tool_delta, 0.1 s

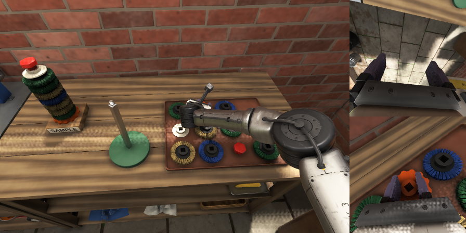R 124 546 521, 40 50 77, 88 0 -47, 37. L -409 236 67, 0 100 0, 100 0 6, 94. Camera 582, 0 77 64, 100 0 0

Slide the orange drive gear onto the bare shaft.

R507499496500500500463 L500500500
